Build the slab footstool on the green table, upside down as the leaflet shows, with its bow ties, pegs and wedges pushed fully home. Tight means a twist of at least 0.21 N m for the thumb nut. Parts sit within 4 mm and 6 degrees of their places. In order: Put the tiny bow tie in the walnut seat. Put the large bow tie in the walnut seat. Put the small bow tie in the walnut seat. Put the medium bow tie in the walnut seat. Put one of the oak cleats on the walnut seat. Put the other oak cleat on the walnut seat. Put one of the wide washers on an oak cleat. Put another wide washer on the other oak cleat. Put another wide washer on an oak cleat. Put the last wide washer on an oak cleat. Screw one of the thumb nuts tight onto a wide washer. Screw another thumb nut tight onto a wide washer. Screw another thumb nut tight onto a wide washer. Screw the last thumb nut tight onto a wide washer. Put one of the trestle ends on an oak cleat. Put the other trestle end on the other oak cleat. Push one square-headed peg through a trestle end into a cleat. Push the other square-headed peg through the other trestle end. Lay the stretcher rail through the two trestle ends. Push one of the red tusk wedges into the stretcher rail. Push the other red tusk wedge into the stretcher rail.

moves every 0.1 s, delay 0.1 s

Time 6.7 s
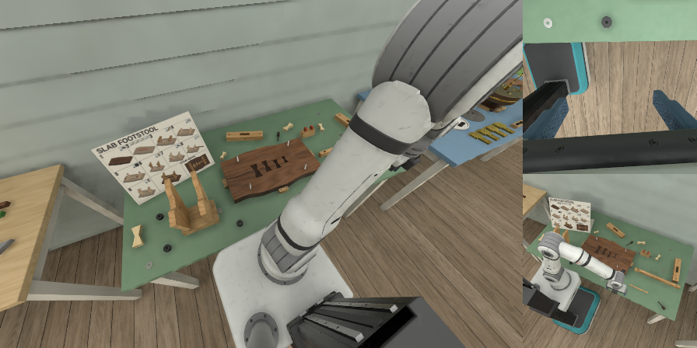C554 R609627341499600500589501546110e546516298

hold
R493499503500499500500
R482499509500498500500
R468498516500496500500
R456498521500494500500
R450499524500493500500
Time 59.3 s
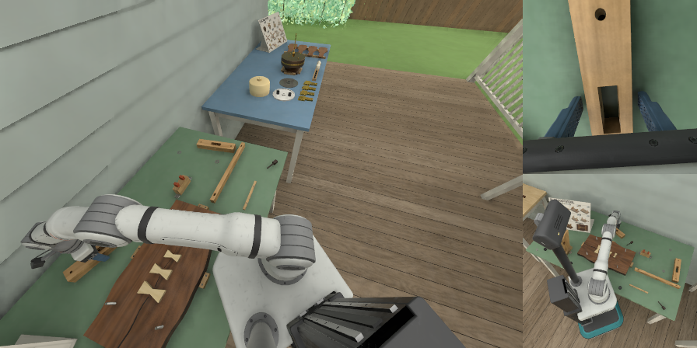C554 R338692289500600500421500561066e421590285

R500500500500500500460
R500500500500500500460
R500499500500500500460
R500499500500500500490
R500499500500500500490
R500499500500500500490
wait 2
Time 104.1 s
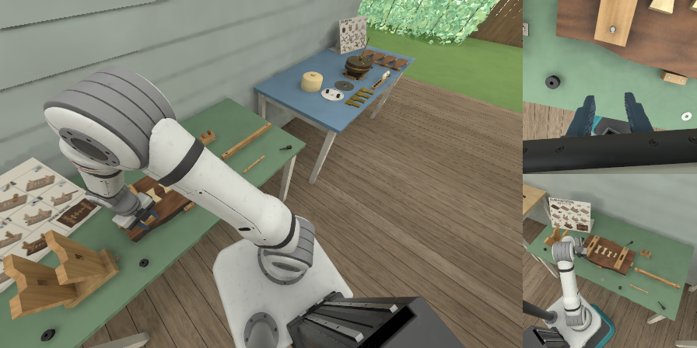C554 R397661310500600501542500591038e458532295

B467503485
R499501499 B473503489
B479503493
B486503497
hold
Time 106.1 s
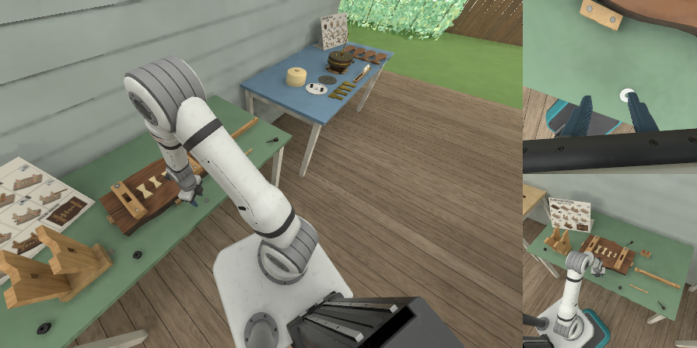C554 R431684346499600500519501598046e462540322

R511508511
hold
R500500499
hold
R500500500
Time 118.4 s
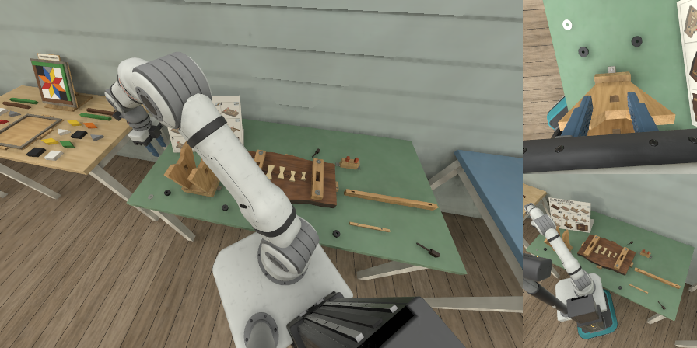C554 R393637373501600500518500598045e462540322

R471545483
R472545483500501501500
R473546484
R473546484
R472545483
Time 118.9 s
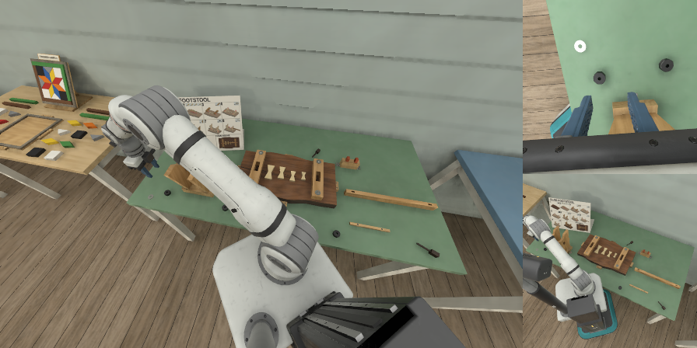C554 R378661364501600500519500598045e447556322

R471544483
R472543483
R473540484
R478532487500501501500
R484523490
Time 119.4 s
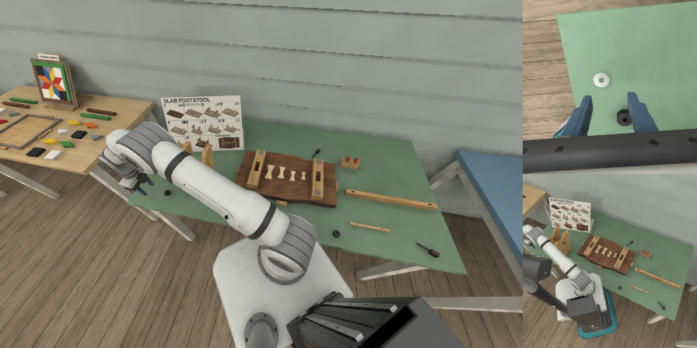C554 R364683355501600500520500598045e435575321

R491512495
hold
hold
hold
R502505500
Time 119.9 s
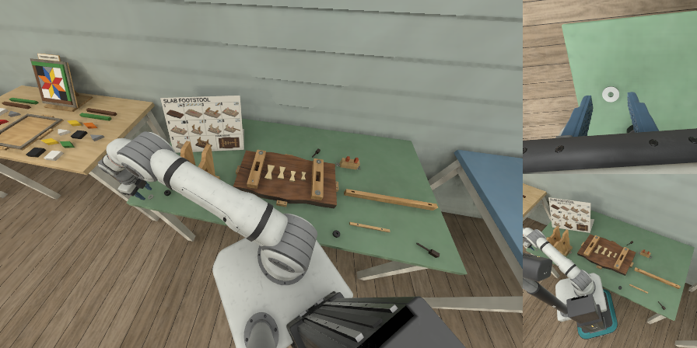C554 R362686354500600500520500598045e433578320

R503511500
R503513500
R502512500
R502510500
R501507500
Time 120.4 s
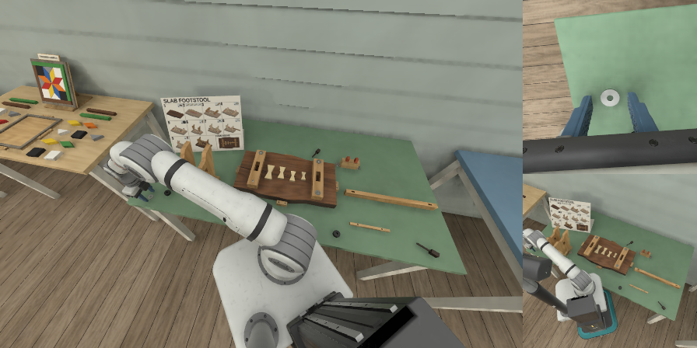C554 R363692354500600500520500598045e433581321

R500505500
R500503500
R500502499500499500500
R500501500500499500460
R500501500500500500460
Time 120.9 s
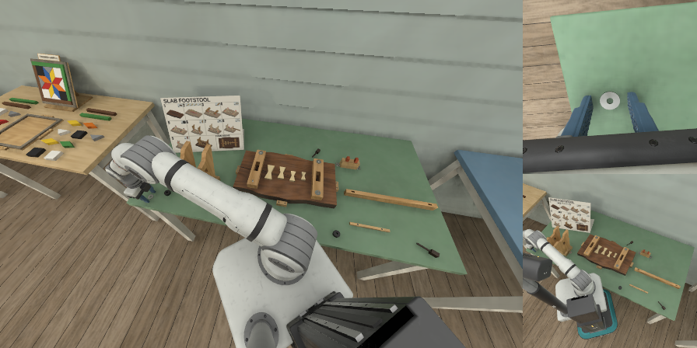C554 R363694354500600500519500598043e432582321

R500501500500500500460
R501501500500500500466
hold
hold
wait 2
R502489501
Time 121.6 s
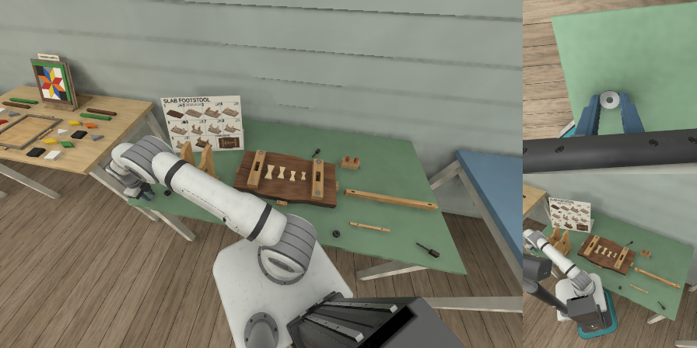C554 R363694354500600500520500598024e432582321

R505476501
R513463502
R522456502
R527451504
R528450504
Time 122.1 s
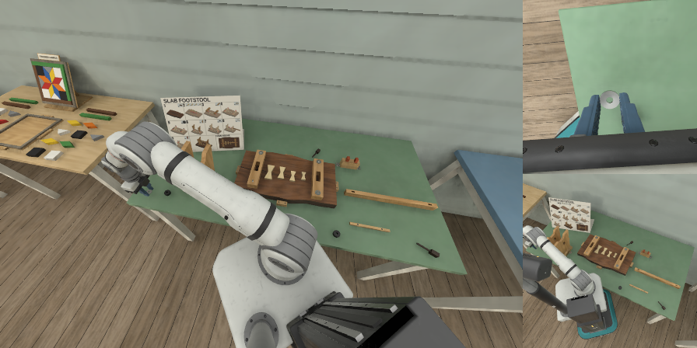C554 R370678355499600500520500598024e440563320

R529450503
R530450503
R530450503
R530450503
R532452503
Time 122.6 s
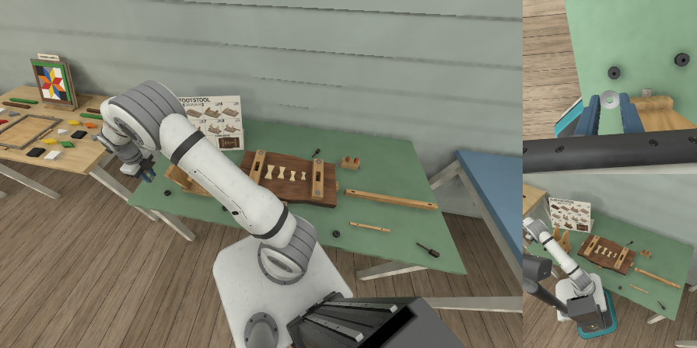C554 R385651357499600500520500598024e457542316

R535455503
R542464504500500499500
R549474504
R555485505
R557494505
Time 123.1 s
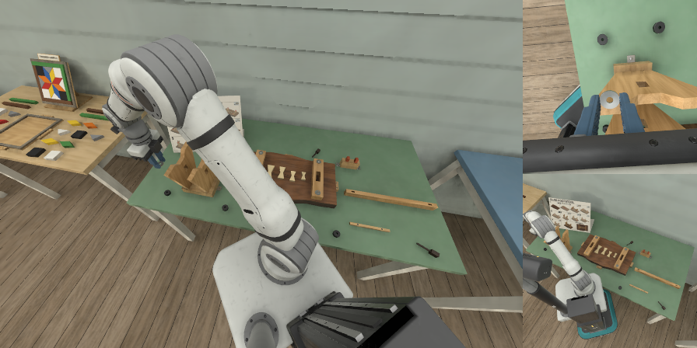C554 R407632359499600500519500598024e476526311

R557502505
R556507504
R556511504
R556512504
R556514505
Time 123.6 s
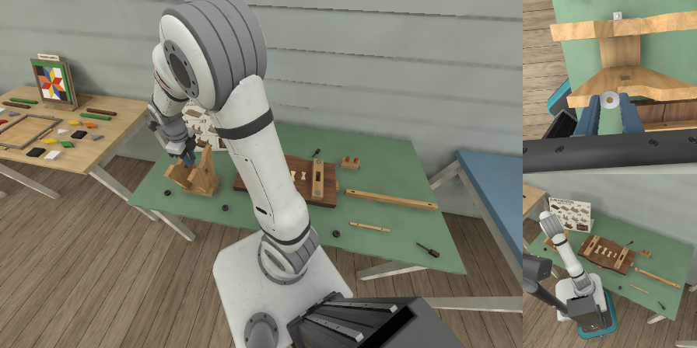C554 R438634362499600500520500598024e492519308

R555516505
R554519505
R552523505
R549529504
R545534505
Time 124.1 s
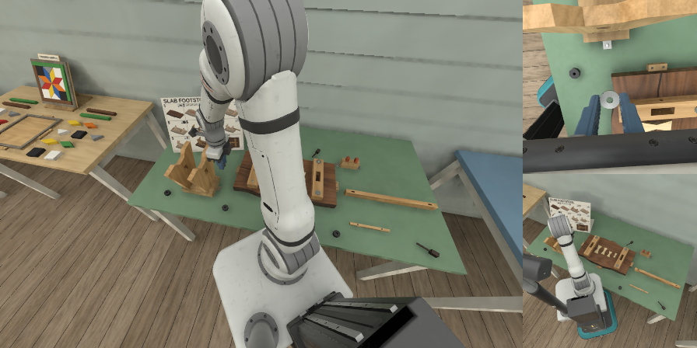C554 R466645364499600500520500598024e500518311

R542536505
R540535504
R533528503
R524520503
R513511501
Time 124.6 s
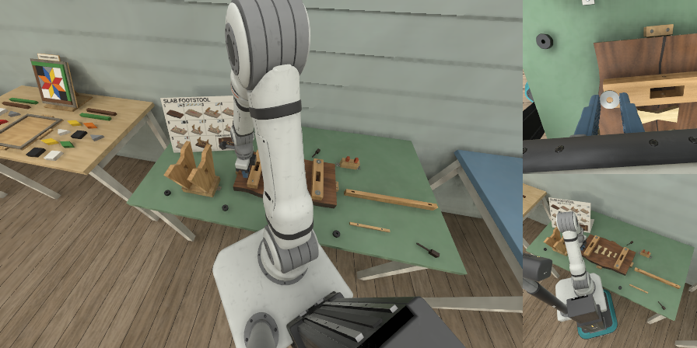C554 R487662366499600500520500598024e503522323

hold
R500500500
hold
R500501501
R502507500
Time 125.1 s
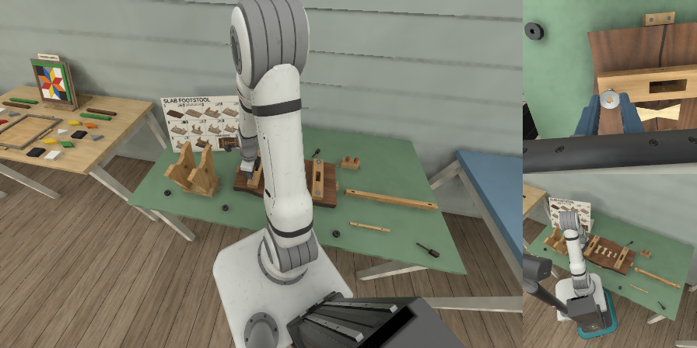C554 R489664366500600500520500598024e503523324

R504513500
R505516500
R504516499500500501500
R503513499
R501510500
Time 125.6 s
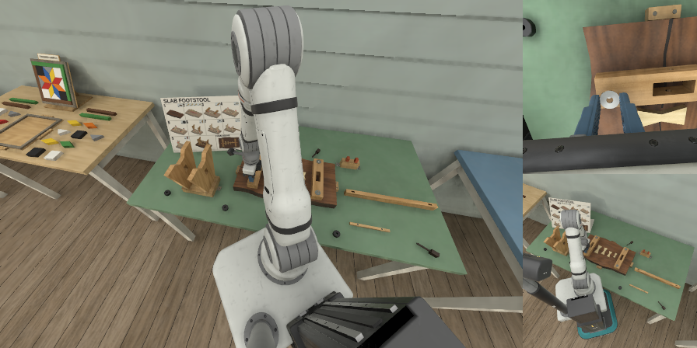C554 R491671366499600500520500598024e503527331

R500508500
R500508500
R500508500
R500509500
hold
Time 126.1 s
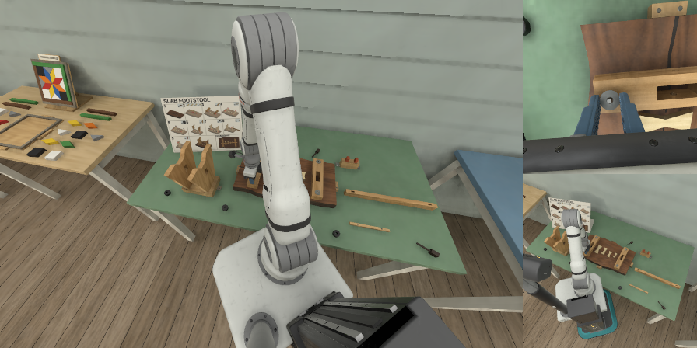C554 R491674366499600500520500598024e502529334

hold
hold
hold
hold
hold
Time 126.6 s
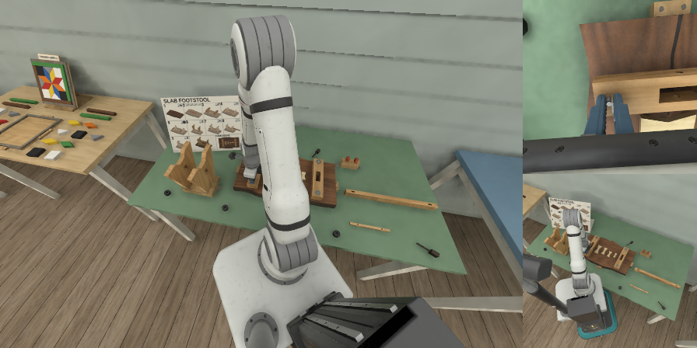C554 R491675366499600500520500598009e502529335

R500500500
R500498500
R500491500
R500484500
R500477500
R501474500
R500478498
